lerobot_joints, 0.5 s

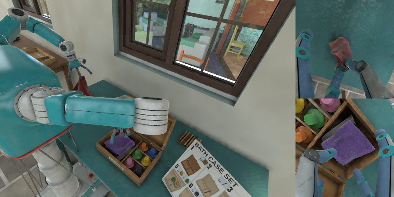R joints 77 87 -105 139 72 -59 -19, 281 -336 166, 1 1 -100, 1 100 1, 46, tips 0 -28 123, 73 0 123, 0 32 123, -73 0 123. L joints 98 68 -107 119 -78 45 -53, 410 199 246, 7 -30 -95, -43 -87 24, 0, tips 0 7 125, 76 0 122, 0 -6 128, -76 0 122. Torso joints 553. Base. Camera -80 -699 811, 67 42 -61, 59 -80 10
{"right_j1.pos": 77.5, "right_j2.pos": 86.8, "right_j3.pos": -105.3, "right_j4.pos": 138.6, "right_j5.pos": 71.7, "right_j6.pos": -58.7, "right_j7.pos": -18.8, "right_grip.pos": 37, "right_thumb_x.pos": 0.0, "right_thumb_y.pos": -28.2, "right_thumb_z.pos": 123.1, "right_index_x.pos": 72.9, "right_index_y.pos": 0.0, "right_index_z.pos": 122.8, "right_middle_x.pos": 0.0, "right_middle_y.pos": 31.6, "right_middle_z.pos": 123.0, "right_ring_x.pos": -72.7, "right_ring_y.pos": 0.0, "right_ring_z.pos": 123.3, "left_j1.pos": 98.2, "left_j2.pos": 67.8, "left_j3.pos": -107.0, "left_j4.pos": 118.6, "left_j5.pos": -78.1, "left_j6.pos": 45.0, "left_j7.pos": -53.1, "left_grip.pos": 0, "left_thumb_x.pos": 0.0, "left_thumb_y.pos": 6.7, "left_thumb_z.pos": 125.4, "left_index_x.pos": 75.7, "left_index_y.pos": 0.0, "left_index_z.pos": 121.6, "left_middle_x.pos": 0.0, "left_middle_y.pos": -6.3, "left_middle_z.pos": 127.8, "left_ring_x.pos": -75.5, "left_ring_y.pos": 0.0, "left_ring_z.pos": 121.9, "t1.pos": 553.3, "forward.pos": 0.0, "left.pos": 0.0, "turn_left.pos": 0.0}

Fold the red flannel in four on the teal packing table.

{"right_j1.pos": 77.5, "right_j2.pos": 86.8, "right_j3.pos": -105.3, "right_j4.pos": 138.6, "right_j5.pos": 71.7, "right_j6.pos": -58.7, "right_j7.pos": -18.8, "right_grip.pos": 37, "right_thumb_x.pos": 0.0, "right_thumb_y.pos": -27.8, "right_thumb_z.pos": 123.0, "right_index_x.pos": 72.8, "right_index_y.pos": 0.0, "right_index_z.pos": 122.8, "right_middle_x.pos": 0.0, "right_middle_y.pos": 31.3, "right_middle_z.pos": 123.0, "right_ring_x.pos": -72.5, "right_ring_y.pos": 0.0, "right_ring_z.pos": 123.4, "left_j1.pos": 97.7, "left_j2.pos": 69.6, "left_j3.pos": -100.5, "left_j4.pos": 120.3, "left_j5.pos": -72.4, "left_j6.pos": 46.4, "left_j7.pos": -72.6, "left_grip.pos": 0, "left_thumb_x.pos": 0.0, "left_thumb_y.pos": -21.2, "left_thumb_z.pos": 105.4, "left_index_x.pos": 75.8, "left_index_y.pos": 0.0, "left_index_z.pos": 121.5, "left_middle_x.pos": 0.0, "left_middle_y.pos": 34.8, "left_middle_z.pos": 95.8, "left_ring_x.pos": -75.5, "left_ring_y.pos": 0.0, "left_ring_z.pos": 121.7, "t1.pos": 553.3, "forward.pos": 0.0, "left.pos": 0.0, "turn_left.pos": 0.0}
